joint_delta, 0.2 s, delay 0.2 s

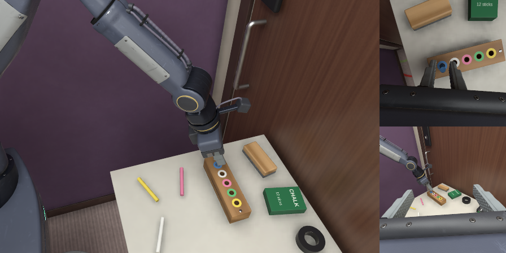R joints 51 0 -1 115 67 86 50, 383 -318 1144, 66 74 -15, 75 -67 1, 110. L joints -16 48 -4 90 -31 27 16, 588 76 875, 36 -12 -93, -33 -94 0, 24. Torso joints 506. Camera 318 -329 1490, 28 62 -74, 94 -34 7

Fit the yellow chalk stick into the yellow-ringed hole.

L489427508529538545532505
